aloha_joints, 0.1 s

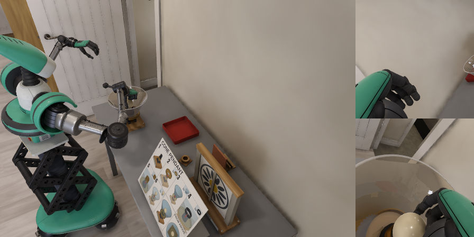R joints 70 61 -65 122 62 -66 33, 478 -140 176, 0 2 -100, 89 46 1, 34, tips 12 12 124, 16 77 125, 6 45 63, -10 43 56, -22 42 50. L joints 30 44 13 105 99 -75 -36, 507 263 338, 37 -51 -77, -45 63 -63, 35, tips 15 -22 124, 21 -72 125, 4 -72 125, -12 -72 121, -28 -75 109. Torso joints 266. Base. Camera -185 -1209 1141, 54 52 -66, 71 -71 2
[0.529, 0.762, 0.221, 1.841, 1.733, -1.305, -0.625, 0.36, 0.015, -0.022, 0.124, 0.021, -0.072, 0.125, 0.004, -0.072, 0.125, -0.012, -0.072, 0.121, -0.028, -0.075, 0.109, 1.228, 1.067, -1.130, 2.133, 1.084, -1.150, 0.579, 0.35, 0.012, 0.012, 0.124, 0.016, 0.077, 0.125, 0.006, 0.045, 0.063, -0.010, 0.043, 0.056, -0.022, 0.042, 0.050, 0.266, 0.000, 0.000, 0.000]

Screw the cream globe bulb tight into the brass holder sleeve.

[0.529, 0.762, 0.222, 1.840, 1.733, -1.305, -0.626, 0.36, 0.015, -0.021, 0.124, 0.021, -0.072, 0.125, 0.004, -0.072, 0.125, -0.012, -0.072, 0.121, -0.028, -0.075, 0.109, 1.228, 1.064, -1.130, 2.133, 1.082, -1.151, 0.581, 0.36, 0.012, 0.011, 0.124, 0.016, 0.078, 0.125, 0.006, 0.045, 0.063, -0.010, 0.043, 0.056, -0.022, 0.042, 0.050, 0.265, 0.000, 0.000, 0.000]
